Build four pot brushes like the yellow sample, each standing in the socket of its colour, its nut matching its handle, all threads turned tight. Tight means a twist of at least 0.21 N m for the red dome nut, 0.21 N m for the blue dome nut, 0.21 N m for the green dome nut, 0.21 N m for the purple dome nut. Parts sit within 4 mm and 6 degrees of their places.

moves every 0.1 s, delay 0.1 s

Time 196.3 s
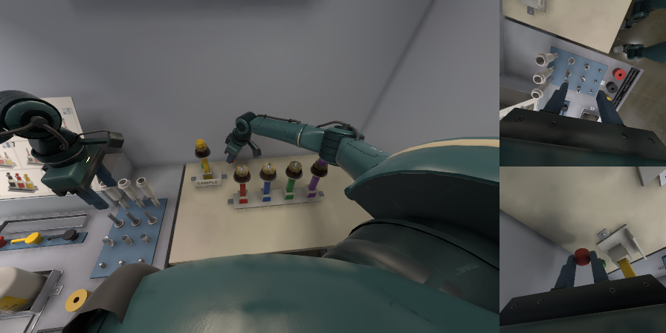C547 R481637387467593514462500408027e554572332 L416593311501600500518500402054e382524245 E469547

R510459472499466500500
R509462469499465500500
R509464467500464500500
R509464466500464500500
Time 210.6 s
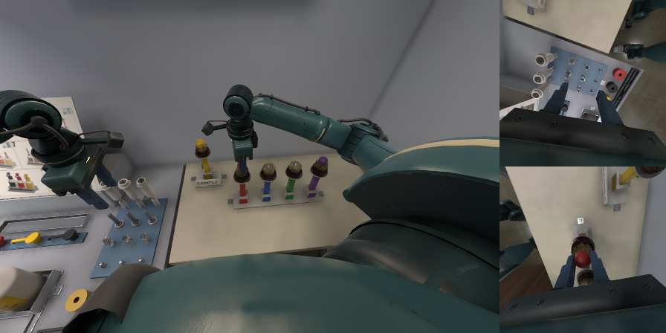C547 R494607347501600499489501599027e564570331 L416593311501600500518500402054e382524245 E469547

hold
hold
R500500500501486500510
R500500500501471500500
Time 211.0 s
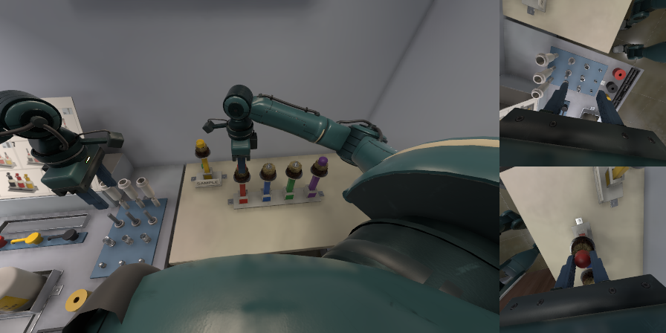C547 R494607347501600499495501600027e564571331 L416593311501600500518500402054e382524245 E469547

R500500500500456500500
R500500500499445500500
R500500500499440500500e503488504
R500500500500439500500
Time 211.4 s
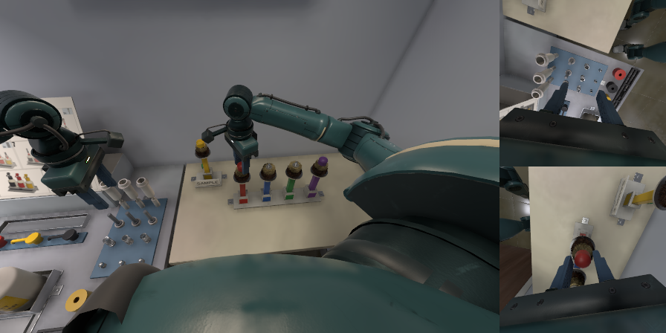C547 R494607347501600499440501580037e565568331 L416593311501600500518500402054e382524245 E469547

R500500500500440500500
R500500500500440500500
R500500500500439500500
R499500500500438500500
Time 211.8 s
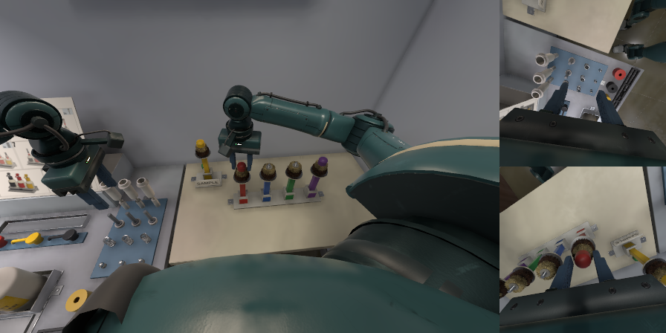C547 R494608347501600500400501504037e566565333 L416594311501600500518500402054e382524245 E469547

R500500500500439500500
R500500500500439500500
R500500500500439500500
R500500500500438500500e503492502
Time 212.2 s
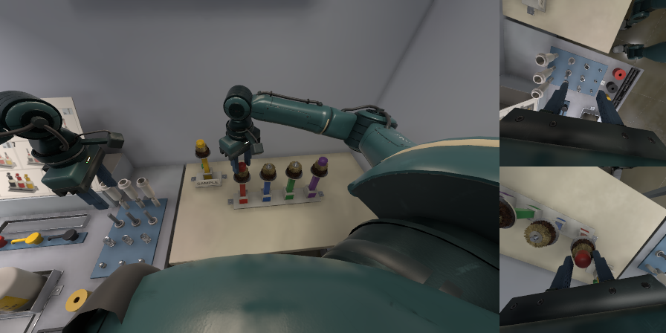C547 R494607347501600500435500424037e567562333 L416594311501600500518500402054e382524245 E469547

R500500500500439500500
R500500499500439500500
R500500500500439500500
R500500500500440500500
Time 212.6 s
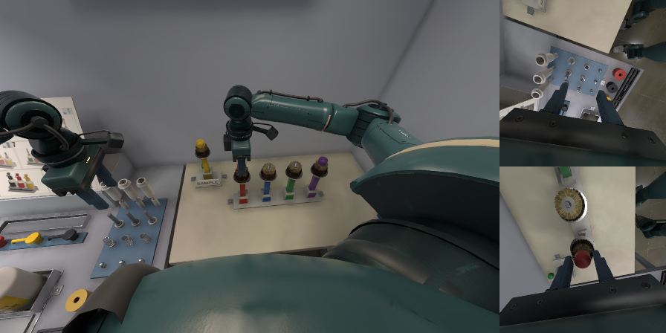C547 R494608347501600500519499402037e567560334 L416594311501600500518500402054e382524245 E469547

R500500500500439500500
R500500500500439500500e501492502
R500500500500440500500
R500500500500440500500
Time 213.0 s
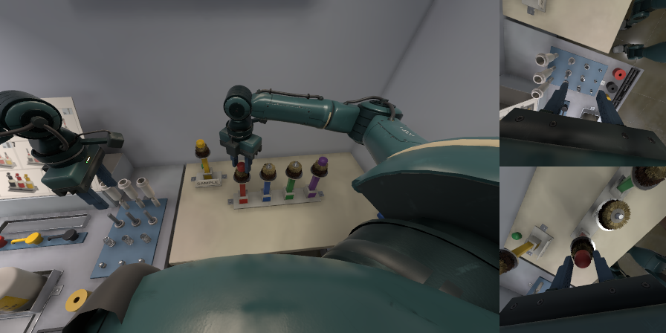C547 R494607347501600499589499453037e567557335 L416594311501600500518500402054e382524245 E469547

R500500500500439500500
R500500500500439500500
R500500500500440501500
R500500500500440501500
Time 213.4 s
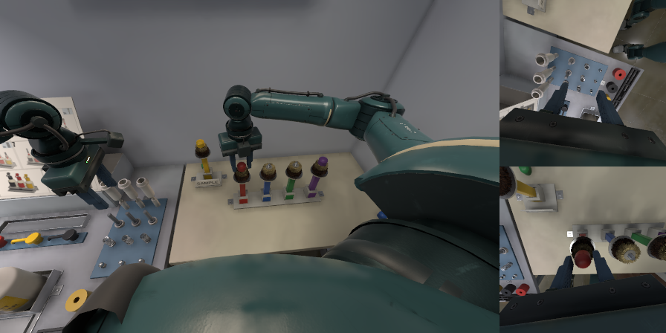C547 R494607347501600499592499539037e567555335 L416593311501600500518500402054e382524245 E469547

R500500500500449500500
R500500500500465500480
R500500500500494500500e500495501
R500500500500521500500
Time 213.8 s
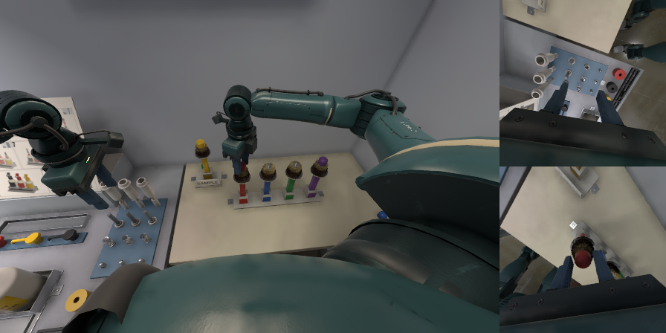C547 R494607347501600499543500590036e567555335 L416593311501600500518500402054e382524245 E469547

R500500500500542500500
R500500500500554500500
R500500500500560500500
R500500500500562499500
